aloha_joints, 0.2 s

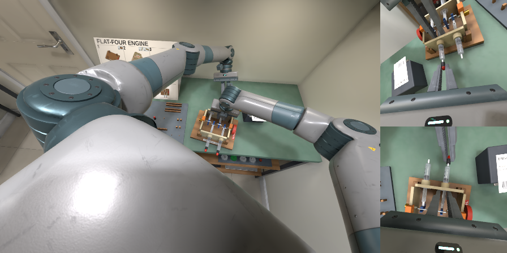R joints 70 -6 -105 85 -124 72 77, 523 187 74, 22 10 -97, 39 -92 -1, 21. L joints 64 23 -86 30 116 -92 19, 635 235 64, -45 -50 -74, -38 86 -34, 11. Torso joints 858. Base. Head 42 63. Camera 103 44 763, 34 30 -89, 66 -75 0
[1.120, 0.396, -1.497, 0.531, 2.033, -1.612, 0.329, 0.09, 1.213, -0.097, -1.831, 1.485, -2.166, 1.258, 1.336, 0.17, 0.858, 0.000, 0.000, 0.000, 0.727, 1.096]

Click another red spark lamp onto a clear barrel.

[1.119, 0.393, -1.497, 0.524, 2.033, -1.611, 0.327, 0.00, 1.214, -0.096, -1.831, 1.483, -2.175, 1.254, 1.338, 0.17, 0.858, 0.000, 0.000, -0.001, 0.726, 1.096]
